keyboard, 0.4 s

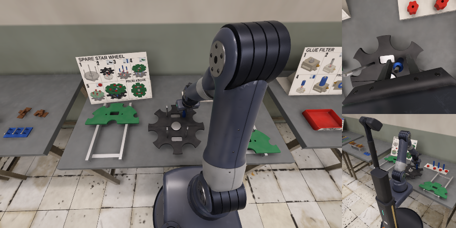R 77 621 469, -7 94 32, 98 0 19, 40. Base. Head -3 54. Camera 734, 0 81 58, 100 0 0

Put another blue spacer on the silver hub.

> r41 w1
